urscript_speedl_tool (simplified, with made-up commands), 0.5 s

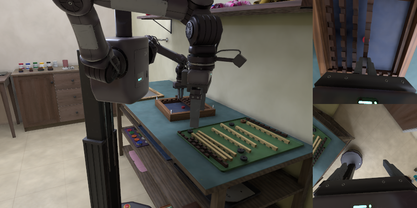R 109 218 536, 0 100 0, -31 0 -95, 110. L 185 518 1611, 1 100 -3, -95 0 -30, 12. Base. Camera 608, 0 34 94, 100 0 0

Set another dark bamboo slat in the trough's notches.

right: speedl(in_tool([0.001, 0.000, 0.000, 0.00, 0.00, 0.00]), a=5)
right: rq_move(0)
left: speedl(in_tool([0.000, 0.000, 0.024, 0.00, 0.00, 0.00]), a=5)
left: rq_move(255)
set_base([0.000, 0.000, 0.000])
